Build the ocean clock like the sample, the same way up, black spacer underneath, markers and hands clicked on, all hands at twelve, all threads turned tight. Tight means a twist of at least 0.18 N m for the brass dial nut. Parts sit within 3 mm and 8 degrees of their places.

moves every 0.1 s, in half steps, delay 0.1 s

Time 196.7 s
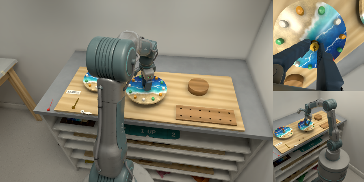C545 R504679440499599515493485599025e481571350

R514502500502614498500
R514502497501612498500
R513500494501612497500
R511500492503614498500
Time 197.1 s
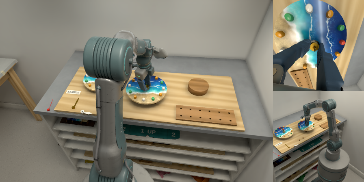C545 R506679439511599511569485571025e479571351

R509500489503614497500
R508500490501606498500
R504500493501566498500
R502500498500524498500
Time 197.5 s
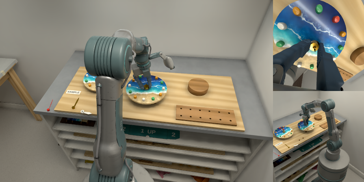C545 R507679437516599501598484511025e479572354

hold
hold
R502502500502502500511
hold
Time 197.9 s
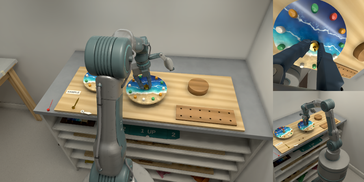C545 R507679437516599501598484509026e479572354

hold
R500496498
R500494498500492498500
R504496502500478498500
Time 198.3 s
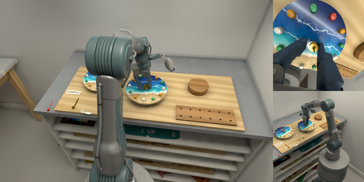C545 R508680438516599502598484510036e479572354

R502498506500450500500
R497498510500414502500
R492498513500390502500
R489496511502384501500
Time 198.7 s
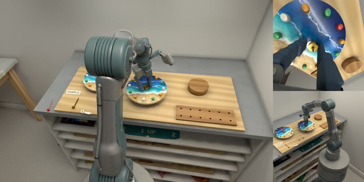C545 R507680440513599510577484562036e479571352

R486496510502382501500
R483498505501382501500
R480500503501382502500
R482498498501384502500
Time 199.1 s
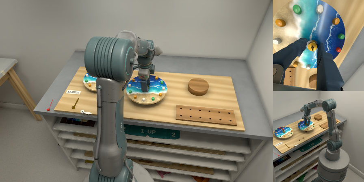C545 R504680442501599516503484599036e481571350

R481496494500384502500
R483498490500382502500
R485498487499382502500
R489498484499382502500
